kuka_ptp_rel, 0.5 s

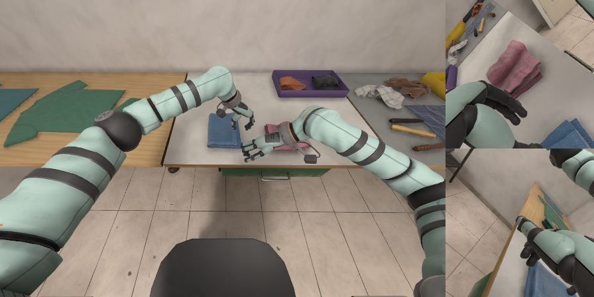R joints 46 58 -36 118 112 -71 -10, 423 -112 908, 2 17 -98, 11 98 17, 0, tips 54 80 67, 19 68 88, 4 71 93. L joints 85 21 -60 63 110 -79 -7, 557 -72 908, -1 10 -99, -12 99 10, 36, tips 13 -15 104, 18 -64 105, 3 -63 105. Torso joints 215. Base. Head 0 45. Camera 156 -2 1327, 58 0 -81, 0 -100 0

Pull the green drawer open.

R: PTP_REL {A1 -0.03, A2 0.03, A3 0.04, A4 -0.02, A5 0.07, A6 -0.02, A7 -0.07}
L: PTP_REL {A1 0.03, A2 -0.06, A3 -0.02, A4 -0.05, A5 -0.01, A6 0.01, A7 0.02}
L: GRIP(36.0)
SET_base({forward -1.1, left 26.8, turn_left -0.11})
